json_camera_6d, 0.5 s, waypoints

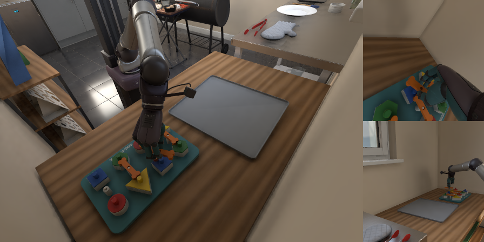R -70 92 541, 7 69 72, -24 71 -66, 12, tips 16 32 124, 24 59 125, 6 58 125, -10 42 56, -22 42 51. Base. Camera 564, -7 -69 -72
{"arm": {"position": [-0.070, 0.092, 0.541], "rotation": [0.967, 0.130, -0.218, -0.244, 0.713, -0.657], "gripper": 0.012, "thumb": [0.016, 0.032, 0.124], "index": [0.024, 0.059, 0.125], "middle": [0.006, 0.058, 0.125], "ring": [-0.010, 0.042, 0.056], "little": [-0.022, 0.042, 0.051]}, "base": [0.000, 0.000, 0.000]}

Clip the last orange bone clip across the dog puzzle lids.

{"arm": {"position": [-0.213, 0.156, 0.500], "rotation": [0.812, 0.384, -0.440, -0.580, 0.617, -0.532], "gripper": 0.000, "thumb": [0.017, 0.046, 0.119], "index": [0.023, 0.052, 0.122], "middle": [0.006, 0.052, 0.122], "ring": [-0.010, 0.042, 0.056], "little": [-0.022, 0.042, 0.051]}, "base": [0.000, 0.000, 0.000]}
